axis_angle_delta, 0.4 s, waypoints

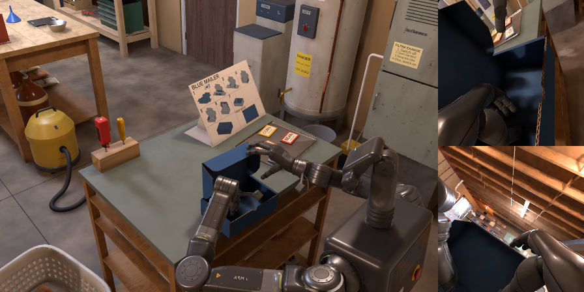R 517 -70 1051, 79 26 -55, 53 16 83, 96, tips 15 -12 123, 20 95 127, 4 106 126, -12 107 121, -27 101 104. L 521 32 878, 0 0 -100, -57 82 0, 25, tips 15 -26 124, 21 -66 126, 4 -66 125, -13 -67 122, -28 -69 109. Base. Camera -187 827 1874, 59 -59 -55, -70 -71 2

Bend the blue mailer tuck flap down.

right position: -3.6 -2.3 4.9; rotation: -0.32 0.95 0.03 16.2; gripper: 9.6; thumb: 0.1 0.0 0.0; index: 0.1 1.0 -0.2; middle: 0.0 0.0 -0.1; ring: 0.0 0.0 0.0; little: -0.1 0.3 -0.2
left position: -0.3 0.2 -0.9; rotation: 0.81 0.58 0.03 1.3; gripper: 0.9; thumb: 0.2 -0.2 -0.1; index: -0.1 0.4 -0.1; middle: 0.0 0.0 0.0; little: 0.0 0.0 0.0
base: 0.0 0.0 0.0
